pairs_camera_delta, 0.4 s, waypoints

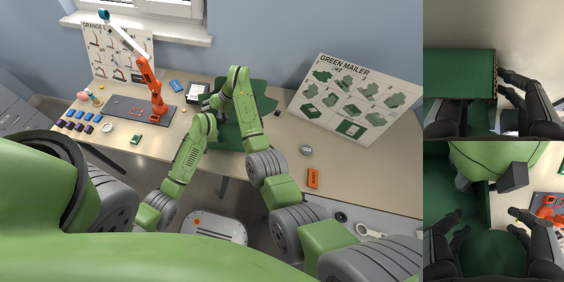R -4 -116 771, -38 38 84, -91 -29 -29, 79, tips 18 -62 146, 18 33 147, -18 34 147, -18 -53 147. L -14 -17 816, 5 15 99, -99 -11 7, 8, tips 18 11 144, 18 -13 144, -18 -12 144, -18 12 143. Base. Camera 725, 0 -49 -87

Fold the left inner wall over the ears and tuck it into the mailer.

R: position x=+83 y=+19 z=-35 rotation rx=+0.6 ry=+5.4 rz=-2.9 grip=-9 thumb thumb_x=+1 thumb_y=+18 thumb_z=+1 index index_x=+0 index_y=+10 index_z=+0 middle middle_x=+0 middle_y=+9 middle_z=+0 ring ring_x=+0 ring_y=+10 ring_z=-1 | L: position x=-3 y=-15 z=-33 rotation rx=-2.7 ry=-0.5 rz=+0.3 grip=+30 thumb thumb_x=+0 thumb_y=+19 thumb_z=+2 index index_x=+0 index_y=-18 index_z=+2 middle middle_x=+0 middle_y=-18 middle_z=+2 ring ring_x=+0 ring_y=+18 ring_z=+2 | base forward=+0 left=+0 turn_left=+0.0
